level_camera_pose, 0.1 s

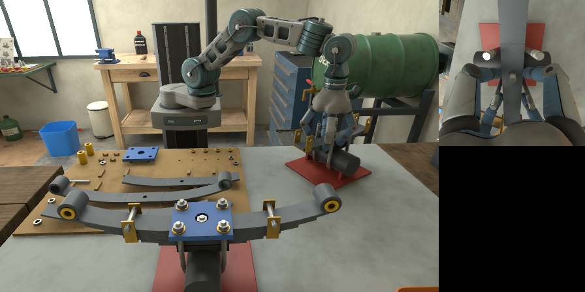R 314 366 730, 2 100 0, -28 0 -96, 60, tips 0 -39 157, 41 0 157, 0 40 157, -39 0 157. Base. Camera 487, -1 46 89, 100 2 0
R578592433502600500472500404060t500500500i500500500m500500500r500500500 B500500500

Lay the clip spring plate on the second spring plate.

R578592433502600500472501404074t500492501i507500500m500507500r492500500
